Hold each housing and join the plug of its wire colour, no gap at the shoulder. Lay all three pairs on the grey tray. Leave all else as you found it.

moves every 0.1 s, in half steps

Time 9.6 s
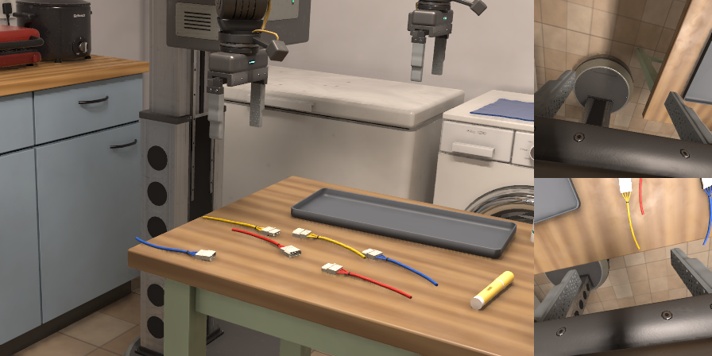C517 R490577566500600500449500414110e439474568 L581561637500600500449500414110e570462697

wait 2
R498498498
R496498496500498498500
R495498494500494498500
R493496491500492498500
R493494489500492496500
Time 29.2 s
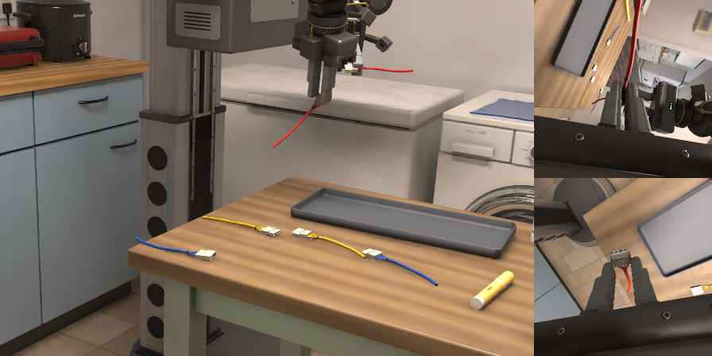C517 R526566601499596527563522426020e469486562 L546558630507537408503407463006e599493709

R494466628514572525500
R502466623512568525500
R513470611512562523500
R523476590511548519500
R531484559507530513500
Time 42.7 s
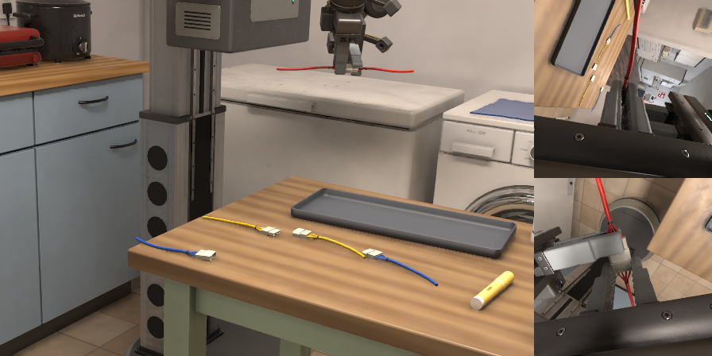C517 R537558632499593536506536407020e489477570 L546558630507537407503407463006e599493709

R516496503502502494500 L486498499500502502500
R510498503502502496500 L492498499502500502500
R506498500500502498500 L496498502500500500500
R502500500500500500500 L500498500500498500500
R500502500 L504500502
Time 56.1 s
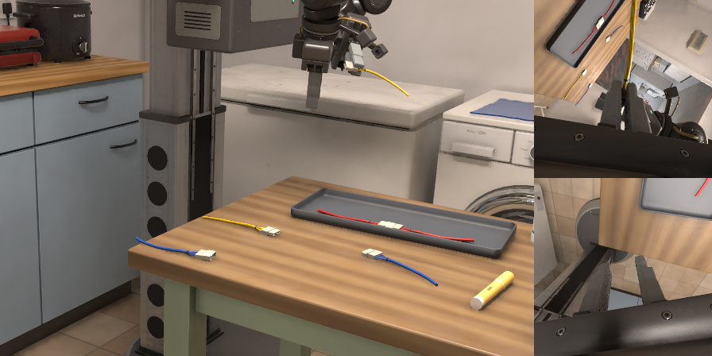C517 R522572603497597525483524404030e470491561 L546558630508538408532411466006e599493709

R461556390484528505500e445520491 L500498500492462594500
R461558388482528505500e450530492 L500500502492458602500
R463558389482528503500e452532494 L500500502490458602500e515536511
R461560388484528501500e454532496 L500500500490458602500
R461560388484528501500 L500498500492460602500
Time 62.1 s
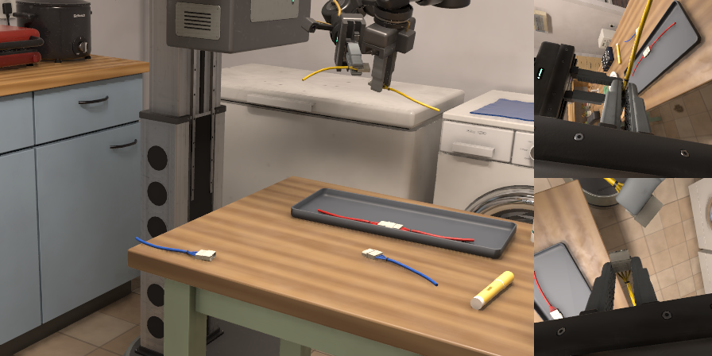C517 R557563620497595531553475581020e503481574 L546558630508538408497593538006e606518716

R539476557510428475500
R526476552510432477500e526480524
R510480545510442479500e513482517
R492486529507460485500
R477492514505478490500
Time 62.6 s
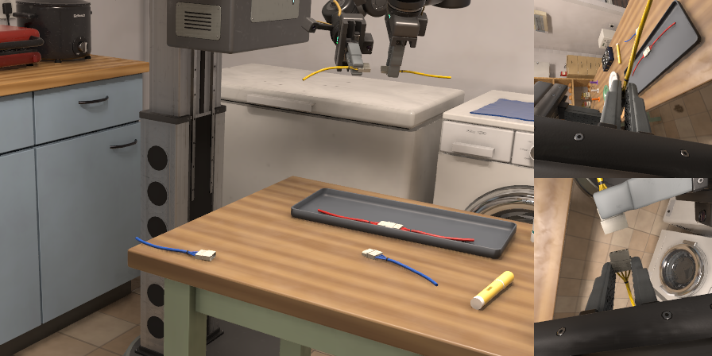C517 R563559632497593537500463593021e509477580 L546558630508538408497593538006e606518716

R478496504502490496500
R486500501
R494500500500500500500
hold
hold
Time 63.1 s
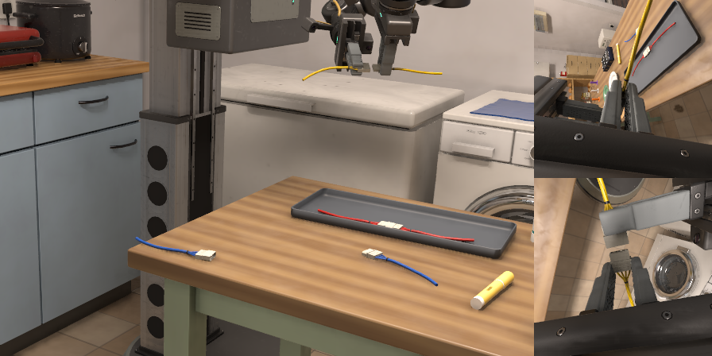C517 R559558633497593538492462592021e506477578 L546558630508538408497593538006e606518716

hold
R498500500498502498500
R496500502498504498500
R494498502500504498500
R492498501
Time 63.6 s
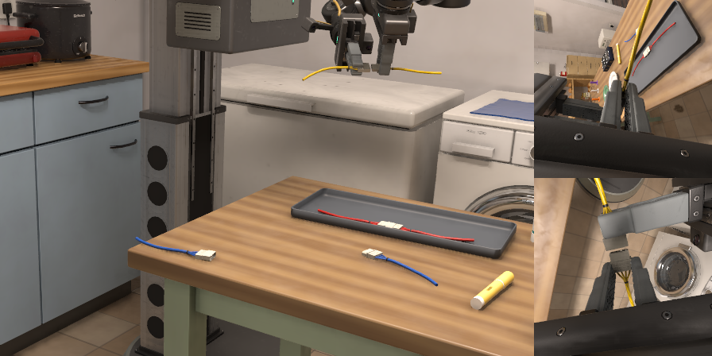C517 R558558633499593537494463593021e505477577 L546558630508538408497593538006e606518716

R492500499
R492500499 L502500500
R492500499500500502500 L506500500500498500500
R492500499 L508500501
R488500499500498504500 L512500501500496498500
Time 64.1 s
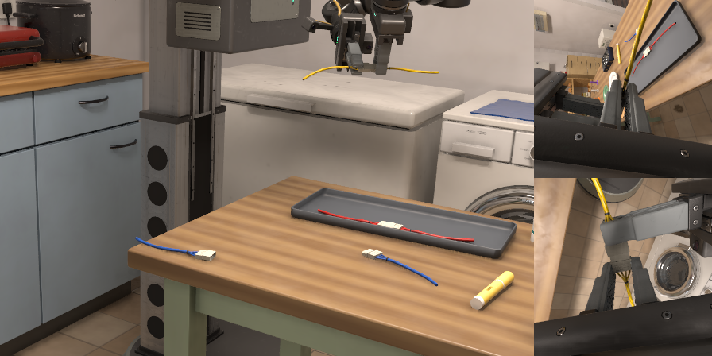C517 R557558633499593537494463593020e504478576 L546558630508538408497593538006e606518716

R484502497 L516500501
R480502496500498506500 L520500502500494498500
R476504496497498508500 L526502500500492498500
R470504496497496510500 L530502502498490496500
R466504495 L536502503
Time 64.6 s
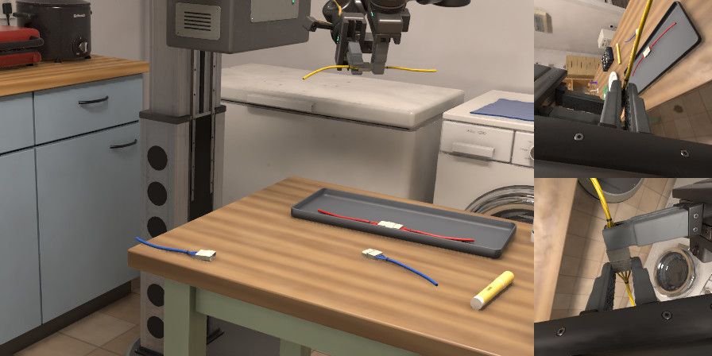C517 R555557633499593538494463593021e502478576 L546557630508538408497593538006e606518716

R468504495497496510500 L534502503500490496500
L536504501
L536504501500488494500
hold
R476506496499496510500 L530504500500490496500
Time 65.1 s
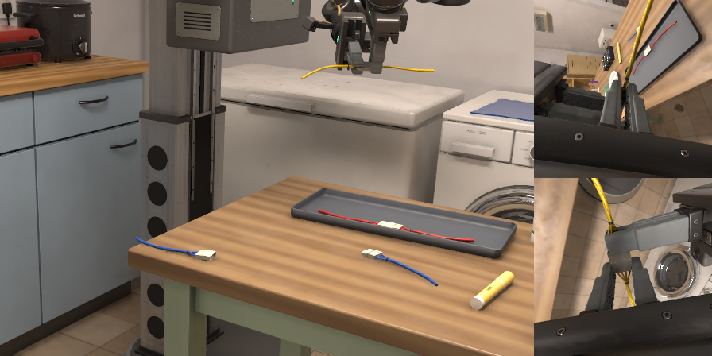C517 R555557633500593537494463593020e502477575 L546557630508538408497593538006e606516716

R480506496499498508500 L522504500500494498500
R488504497498498506500 L516504499500496498500
R496504500498498504500 L508502501498498500500
R500502502500500502500 L502502500
R502500502500500498500 L496500500500500502500
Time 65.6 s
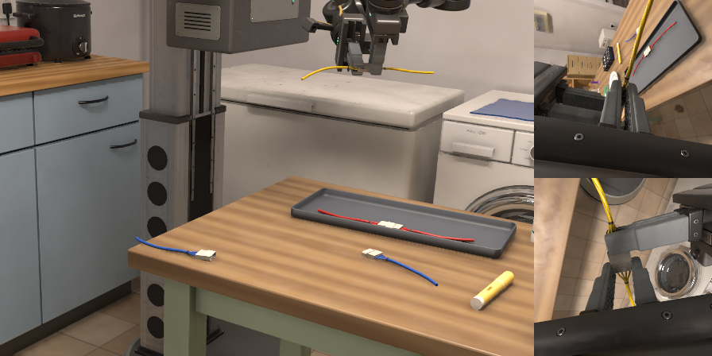C517 R555558633499593537494463593020e502478576 L546558630508537408497593537006e606519717

L494500500
R502498500 L492500499500502500500e500496498
L492500499e500496498
hold
hold
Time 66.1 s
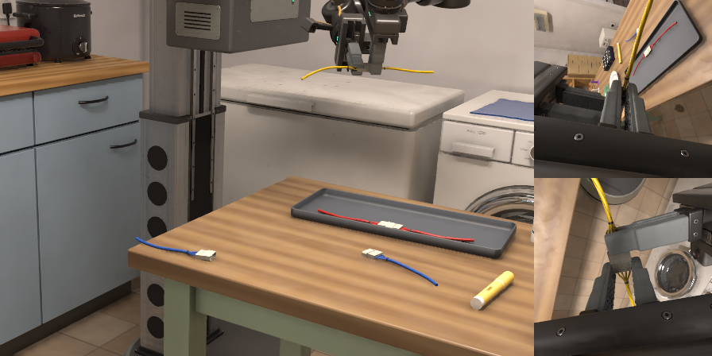C517 R555558633499593537494463593020e502478575 L546558630508537408497593537006e606518716

hold
R502500502 L496500500
R500500502500500500500 L500500500500500500530
hold
hold
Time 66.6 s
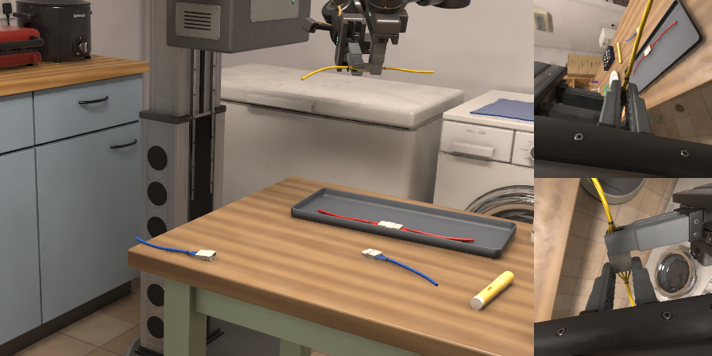C517 R555558633499593537494463593020e502478576 L546558630508537408497593537015e606518716

R500500500
hold
hold
hold
R500502494
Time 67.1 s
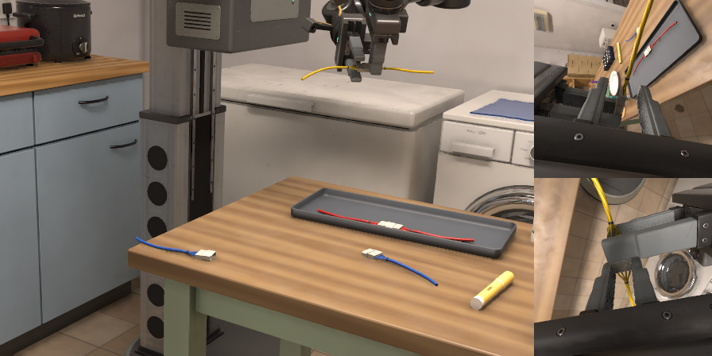C517 R555558633499593537494463593020e502478575 L546558630508537408497593537036e606518716

R503506484
R507514464500502500500
R511522445498504500500
R514530425492510503500
R515536409486518505500e500506498
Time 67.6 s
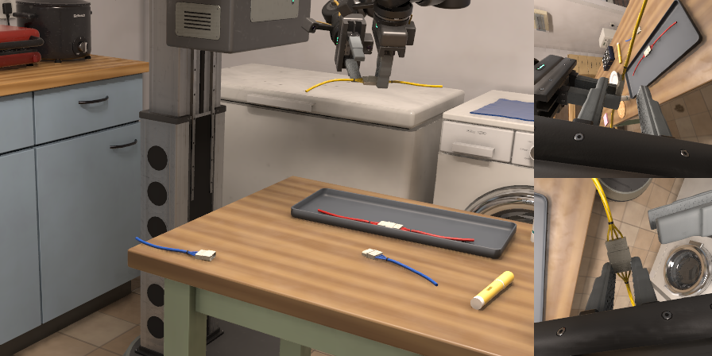C517 R557563619499594534499466594020e501480574 L546558630508537408497593537036e606518716

R517542393479526506500e504504500
R518546379475532508500e508508501
R518548371475534508500e514514503
R519552369473536506500 L498500500
R519556369474536504500 L498500500500502502500
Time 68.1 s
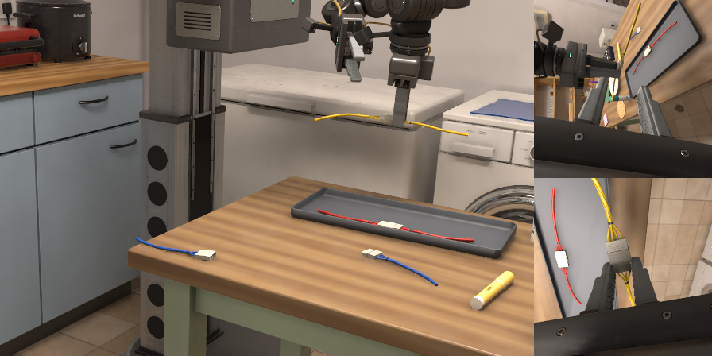C517 R562576586500599514529487595020e503484574 L546558630508537408497593537036e606518716

R518560377474534502500e524550498
R514570401478528502500
R510576429484520501500
R505570460490510499500
R503558486
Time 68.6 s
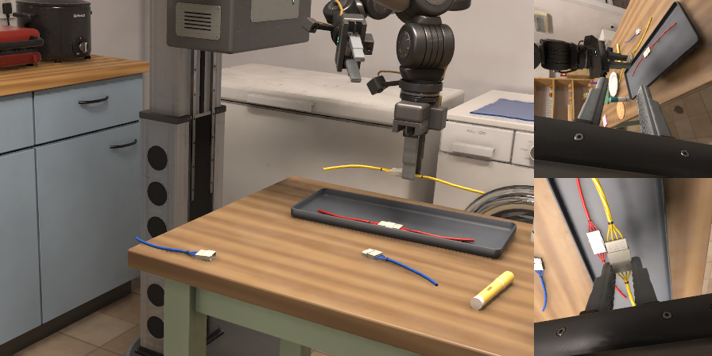C517 R564594566499600500547500589020e509497573 L546558630507537408497593537036e607519717

R502538498
R502518502
R500506502
hold
hold
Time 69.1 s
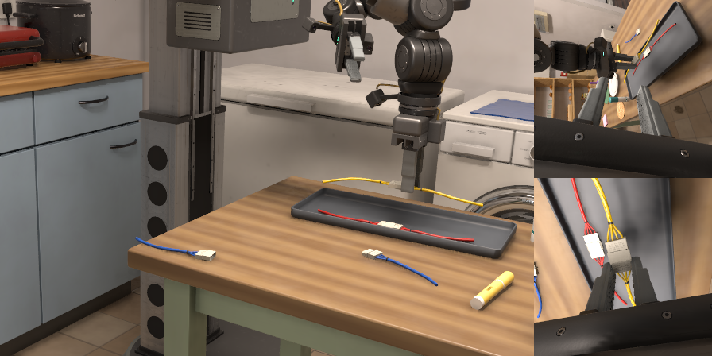C517 R564598567500600500546500589020e510501573 L546558630507537407497593537036e607519717

R498540502500498500500
R494576504500496500500
R494572504
R500538500 L500500498
R500518500
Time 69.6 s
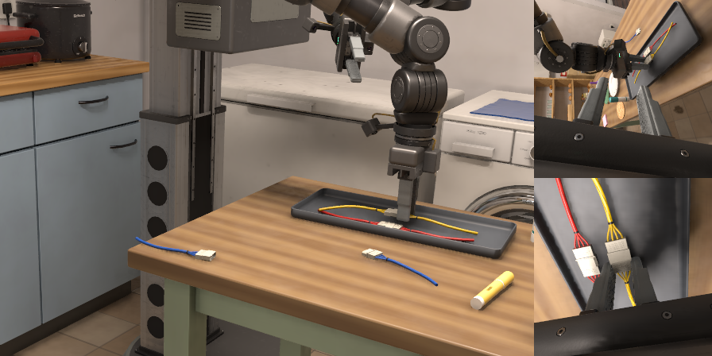C517 R564612567500600500545500589020e511509574 L546558630507537408497593537036e607519717

R498512502
R500508502
R500506500
hold
R500502500500500500510
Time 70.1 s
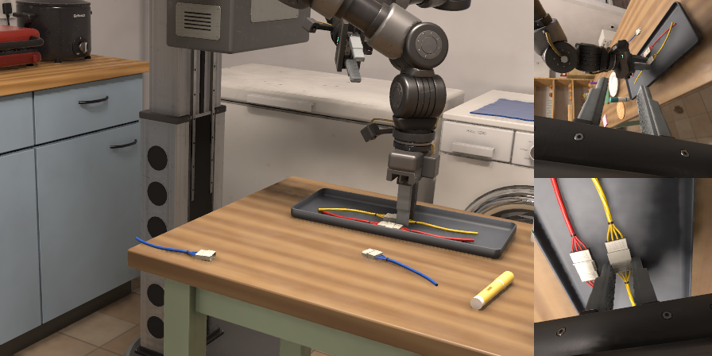C517 R564613567500600500545500589020e512511574 L546558630507537408497593537036e607519717

R500500500500500500506
hold
hold
hold
hold
R500492500
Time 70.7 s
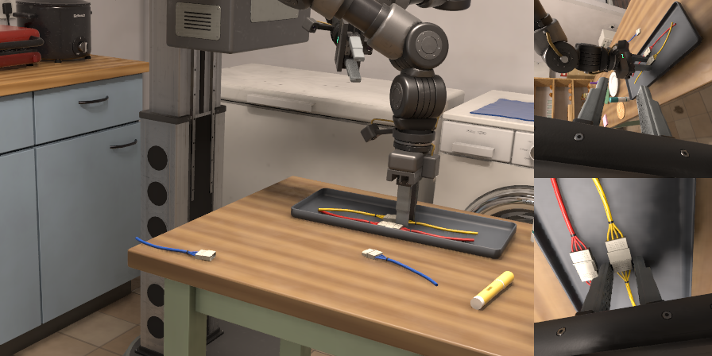C517 R564613567500600500545500589026e512511574 L546558630507537407497593537036e607519717

R498482502
R498462500
R494446498
R477446486500498500500
R452462474500498500503
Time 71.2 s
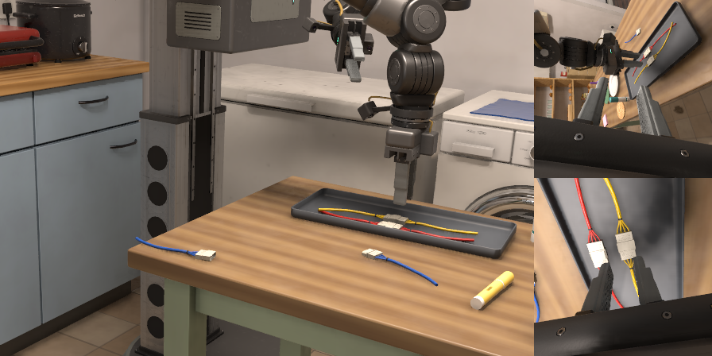C517 R560603565500600500544500590026e508504572 L546558630507537407497593537036e607519717

R423478454500498500500e419498457
R402490442500496500500
R391498435502494500500
R389498433502494500500
R391496435500494500500
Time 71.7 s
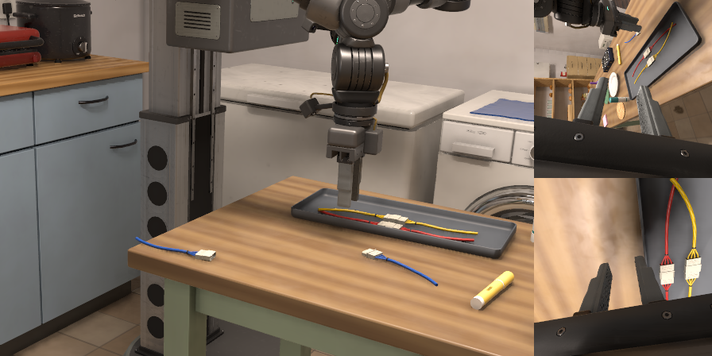C517 R534600549501600500540499592029e483503561 L546558630507537408497593537036e607520717

R389496435e397512480
R387498435500496502500e403512486
R389498435500494502500e412504493
R391498433500494500500e416504497
R393500435500496500500e424504502
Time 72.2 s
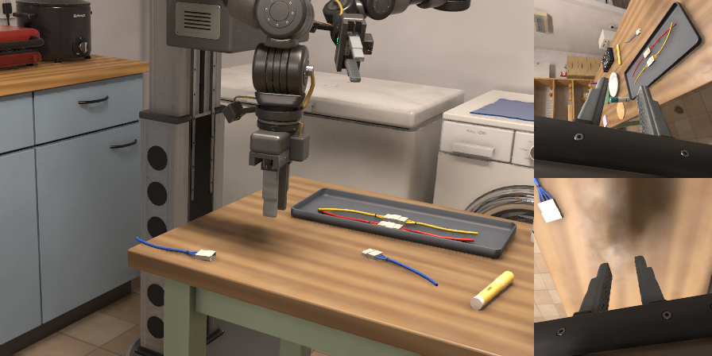C517 R504600531501600500536499593029e457505558 L546558630507537408497593537036e607520717

R397506439500496500500e434516503 Le498494498
R402512444500496502500e442522501
R425522456e468518501
R456526472498498500500
R481520486
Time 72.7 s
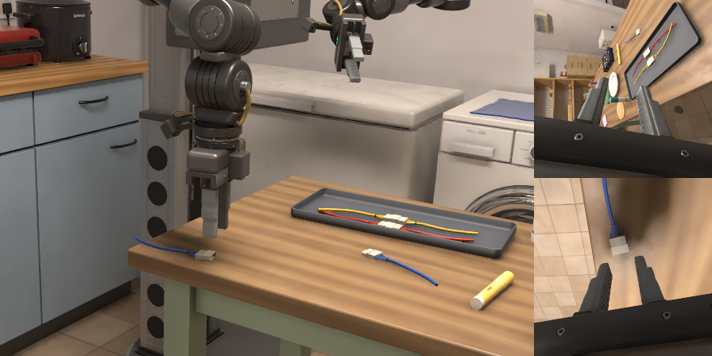C517 R485605520501600500533500594029e446509559 L546558630507537408497593537036e607519717

R492510495
hold
R500500502
hold
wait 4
R502498502
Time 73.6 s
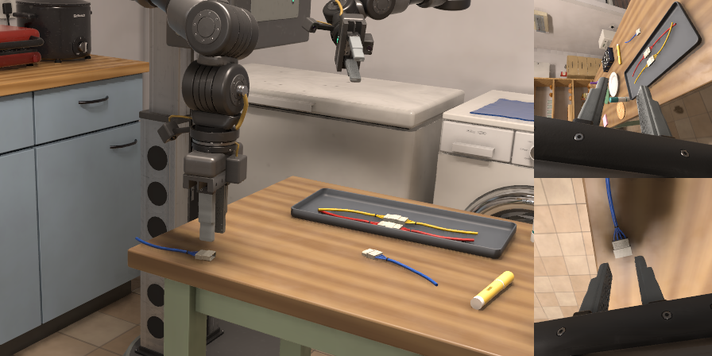C517 R484605520500600500533500594029e445510559 L546558630507537407497593537036e607519717

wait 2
R500500500
hold
R500502500
R500506502
R500518502
